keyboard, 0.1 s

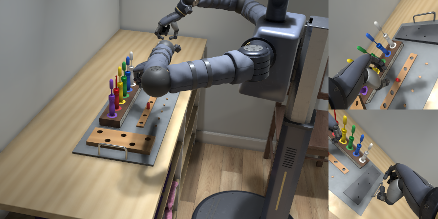R 40 627 1745, 0 100 0, -100 0 -2, 11, tips 17 28 106, 18 66 108, 6 44 74, -10 40 66, -21 39 59. L -42 729 1464, 0 100 0, 76 0 -65, 28, tips 15 -25 125, 24 -68 125, 7 -69 126, -10 -40 66, -22 -38 59. Base. Camera 854, 2 50 87, 100 -5 0

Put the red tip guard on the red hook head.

L> d2 f14
